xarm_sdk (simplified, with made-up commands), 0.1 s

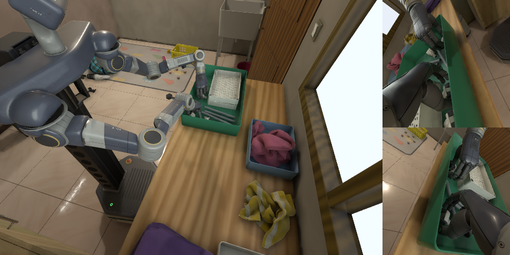R 465 219 37, 0 0 -100, 34 94 0, 44, tips 15 17 124, 24 76 126, 7 76 125, -10 40 66, -22 39 59. L 500 409 38, 14 2 -99, -12 99 0, 45, tips 15 -17 125, 24 -77 125, 6 -76 125, -10 -41 66, -21 -39 59. Base. Camera 547 -509 788, -7 64 -76, 99 12 1
right.set_servo_cartesian([465.3, 219.4, 37.5, 179.8, 0.2, 159.9])
right.set_gripper_position(390)
right.move_thumb(14.6, 17.2, 124.5)
right.move_index(23.5, 76.2, 125.7)
right.move_middle(6.6, 76.3, 125.3)
right.move_ring(-9.9, 40.1, 65.8)
right.move_little(-21.8, 39.0, 59.2)
left.set_servo_cartesian([499.7, 408.9, 37.7, 180.0, 7.9, -172.9])
left.set_gripper_position(395)
left.move_thumb(15.1, -16.8, 124.6)
left.move_index(24.1, -76.8, 125.5)
left.move_middle(6.0, -76.0, 125.2)
left.move_ring(-9.7, -40.5, 65.6)
left.move_little(-21.4, -38.8, 59.3)
base.move(0.0, 0.0, 0.0)

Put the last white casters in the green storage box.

right.set_servo_cartesian([464.4, 219.1, 77.0, 179.9, 0.3, 159.9])
right.set_gripper_position(393)
right.move_thumb(14.7, 16.6, 124.5)
right.move_index(23.5, 76.3, 125.6)
right.move_ring(-9.9, 40.2, 65.7)
right.move_little(-21.6, 39.0, 59.4)
left.set_servo_cartesian([499.6, 409.1, 77.6, 179.9, 7.9, -173.0])
left.set_gripper_position(394)
left.move_thumb(15.2, -16.8, 124.2)
left.move_index(24.1, -76.7, 125.5)
left.move_middle(6.0, -76.1, 125.2)
left.move_ring(-9.7, -40.5, 65.7)
left.move_little(-21.2, -39.4, 59.6)
